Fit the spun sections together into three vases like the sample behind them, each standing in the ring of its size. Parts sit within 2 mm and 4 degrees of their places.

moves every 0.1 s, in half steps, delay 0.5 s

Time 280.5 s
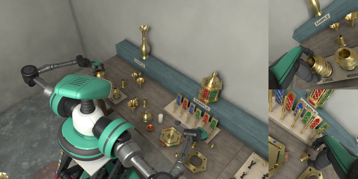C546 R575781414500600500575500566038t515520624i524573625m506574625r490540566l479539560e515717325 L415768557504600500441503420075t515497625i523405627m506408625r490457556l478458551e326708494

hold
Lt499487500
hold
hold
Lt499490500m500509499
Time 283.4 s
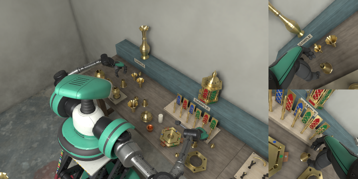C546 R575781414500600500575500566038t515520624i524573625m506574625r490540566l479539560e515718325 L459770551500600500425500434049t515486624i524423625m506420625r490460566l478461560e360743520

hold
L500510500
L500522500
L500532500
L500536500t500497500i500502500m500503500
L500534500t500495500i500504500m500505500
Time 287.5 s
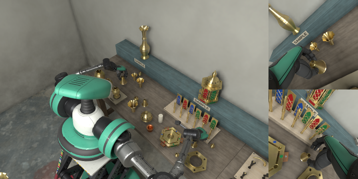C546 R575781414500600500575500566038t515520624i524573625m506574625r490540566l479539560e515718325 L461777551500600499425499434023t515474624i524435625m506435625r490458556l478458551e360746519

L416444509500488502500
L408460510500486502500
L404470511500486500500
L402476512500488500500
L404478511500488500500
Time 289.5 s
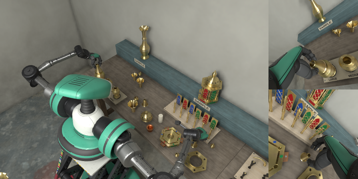C546 R575781414500600500575500566038t515520624i524573625m506574625r490540566l479539560e515717325 L415749558500600500441500420023t515474624i524435625m506435625r490458556l478458551e327710496

L500510498
L500510500
L498510500
L500498500
L500498500
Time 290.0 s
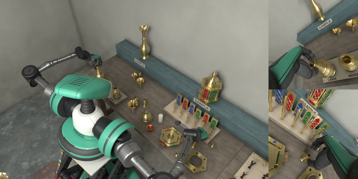C546 R575781414500600500575500566038t515520624i524573625m506574625r490540566l479539560e515717325 L415753557500600500441500419023t515474624i524435625m506435625r490458556l478458551e327709495

hold
hold
hold
hold
Lt500488497i499505499r500499500
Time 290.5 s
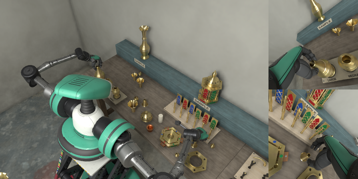C546 R575781414500600500575500566038t515520624i524573625m506574625r490540566l479539560e515717325 L415754557501600500441501420023t515474624i524435625m506435625r490458556l478458551e327709495

L500498500t500495499i500502500m500503499
Lt500501500i500499500m500499500r500501500
L500494500t500501500r500501500
L500480500t500501500i500498500m500498500
L500462498i500500499m500500499
L502448498t500502500i500498500m500498500
L505444497500502502500t500507500i500492500m500492500r500501502l500500502
L518466490500506500500t500510500i500488501m500488501r500501506l500501503
L532494480500512500500r500500505l501503504
L554520465498520500500m501495500r500500503l501502505
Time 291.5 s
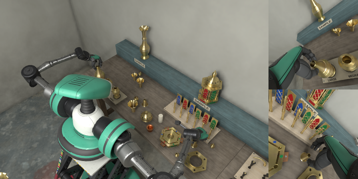C546 R575781414500600500575500566038t515520624i524573625m506574625r490540566l479539560e515717325 L415752558501600500441501419026t515475624i524434625m506434625r490459556l478458551e327709495

L572534455498524500500i500498500r500500502l500500503
L583540449500528500500r500500502l500500503
L587540448500528500500r500500502
L588542445500528500500r500500502l501501502
L586542446500528500500r500500502
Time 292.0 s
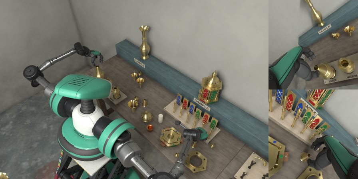C546 R575781414500600500575500566038t515520624i524573625m506574625r490540566l479539560e515717325 L419743555501600500437501422046t514484624i524423625m506423625r490460561l478460554e329712499

L586540446500530500500r500500502
L586540446500530500500
L586542446500528500500
L586542446500528500500e575546524
L586540446502530500500
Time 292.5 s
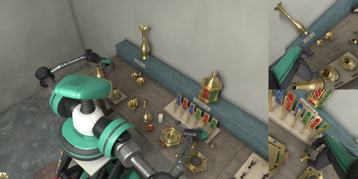C546 R575781414500600500575500566038t515520624i524573625m506574625r490540566l479539560e515717325 L440753541500600500420500440049t515486624i524421625m507421625r490460564l478461559e340727511

L584540446502530498500
L584542446500528498500
L581544449500526500500
L565548461500522500500
L545552471500516498500
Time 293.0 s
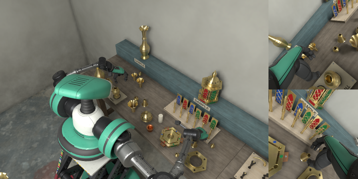C546 R575781414501600500575500566038t515520624i524573625m506574625r490540566l479539560e515717325 L462764526499600500407499463049t515486624i524421625m507421625r490460566l479461559e360744519

L523550485500508498500
L509542494
L502526500
hold
hold
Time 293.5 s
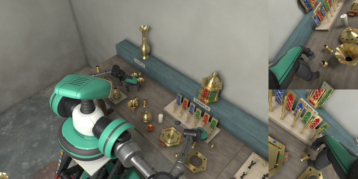C546 R575781414500600500575500566038t515520624i524573625m506574625r490540566l479539560e515717325 L483776513498600500401498487049t515486624i524421625m507421625r490460566l479461559e380754520

hold
L498514498
L498530498
L500540500
L500540502500500498500
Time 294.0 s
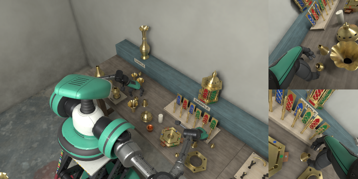C546 R575781414500600500575500566038t515520624i524573625m506574625r490540566l479539560e515717325 L486785511499600500400499491049t515486624i524421625m507421625r490460566l479461559e381757519

L500534500
L500522500
L500510498
L500504498
Lt501500500
